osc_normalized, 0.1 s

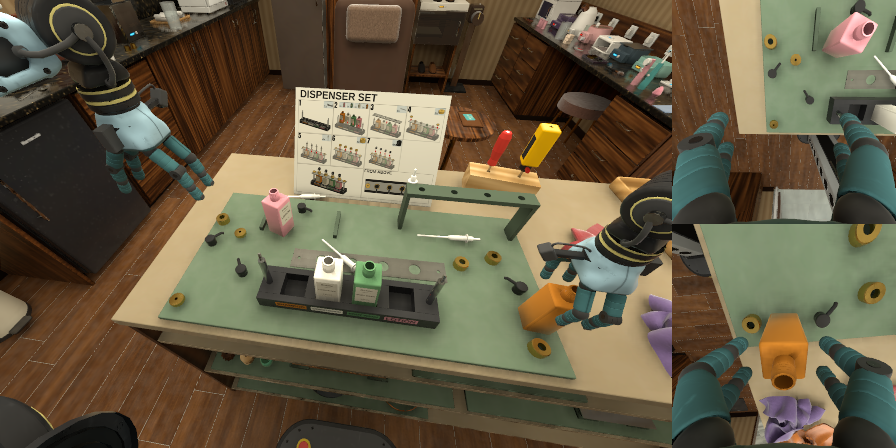R 391 -365 122, -1 -9 -100, 100 -10 0, 73, tips 19 -45 131, 19 44 131, -19 45 131, -19 -45 131. L 443 349 259, 0 0 -100, 0 -100 0, 112, tips 19 66 131, 19 -66 131, -19 -66 131, -19 66 131. Base. Camera 131 10 546, 66 9 -74, 13 -99 0

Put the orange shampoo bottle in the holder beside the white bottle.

[0.001, 0.001, -0.004, 0.000, 0.000, 0.000, -0.32, 0.000, 0.000, 0.000, 0.000, 0.000, 0.000, 0.000, 0.000, 0.000, 0.000, 0.000, 0.000, 0.000, 0.000, 0.000, 0.000, 0.000, 0.000, -1.00, 0.000, 0.000, 0.000, 0.000, 0.000, 0.000, 0.000, 0.000, 0.000, 0.000, 0.000, 0.000, 0.000, 0.000, 0.000]
